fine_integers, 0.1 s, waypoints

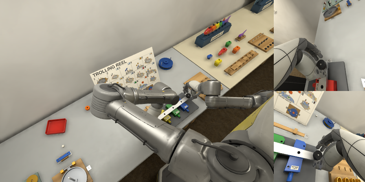R 436 -196 75, 0 0 -100, 95 -30 0, 41, tips 14 22 134, 26 78 135, 7 79 135, -11 45 67. L 433 141 76, 0 0 -100, 46 -89 0, 41, tips 14 -21 134, 26 -79 136, 6 -79 135, -11 -45 67. Base. Camera 157 421 952, 47 -35 -81, -60 -80 -1
43569,-19585,7526,-25291,-18599,52,4104,1382,2172,13422,2569,7844,13548,655,7948,13529,-1074,4513,6677,43276,14083,7571,30510,7474,-56,4134,1376,-2131,13413,2587,-7855,13552,632,-7915,13547,-1076,-4534,6659,0,0,0

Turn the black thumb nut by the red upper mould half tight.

43692,-19553,7525,-18331,-25469,-21,4015,1338,2213,13419,2570,7876,13545,655,7818,13531,-1074,4313,7077,43323,14074,7605,26733,16496,-22,4024,1386,-2290,13412,2585,-7876,13550,631,-7833,13546,-1076,-4334,7059,-6,-65,-1
